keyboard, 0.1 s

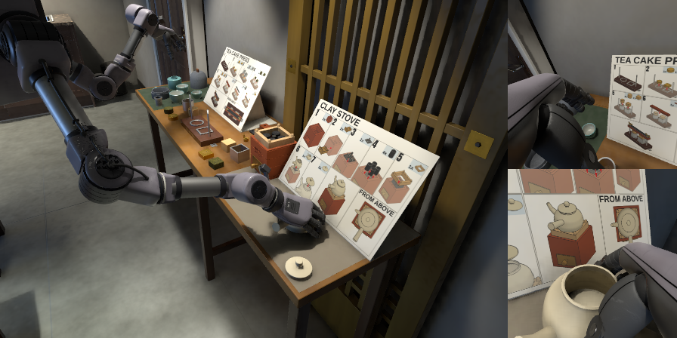R 134 621 714, 19 87 46, 96 -6 -27, 96, tips 15 -17 121, 26 107 124, 5 102 125, -16 102 122, -39 100 104. L -336 351 1489, 39 92 3, -22 12 -97, 96, tips 15 12 123, 26 -105 124, 5 -106 125, -16 -106 122, -40 -102 103. Base. Camera 646, 0 54 84, 100 0 0

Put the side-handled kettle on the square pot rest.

R> x7 thumb 0 6 2 index 0 -3 0 middle 0 2 0 little 0 -1 0
